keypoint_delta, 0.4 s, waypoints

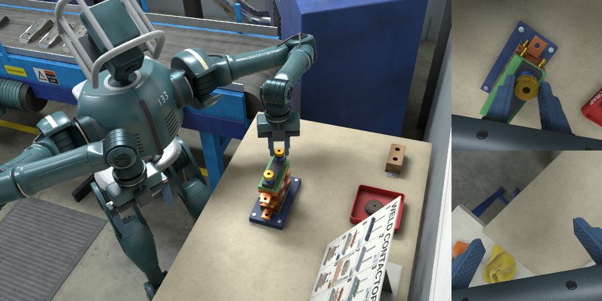R -270 799 644, 0 100 0, 80 0 60, 110. L 50 903 922, 0 100 1, 100 0 -5, 29. Base. Camera 1076, -8 69 72, 99 11 0

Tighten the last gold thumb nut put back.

R500501500 L501496500513500507486500494 B500500500
